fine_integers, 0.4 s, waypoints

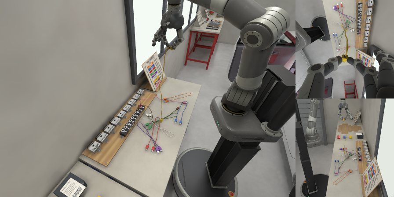R 436 -194 641, -3 -15 -99, 86 -51 5, 13, tips 0 -20 176, 30 95 176, 0 17 178, -30 94 176. Base. Camera 528 639 951, 4 -76 -65, -100 -4 -1
43571,-19426,64075,26293,14942,-1508,1306,0,-1969,17600,3034,9460,17641,0,1666,17784,-3034,9377,17601,0,0,0

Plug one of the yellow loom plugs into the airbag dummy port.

43500,-28068,62242,27081,12869,21,15,0,-1322,17378,3034,9412,17639,0,467,17334,-3034,9403,17663,0,-1,1
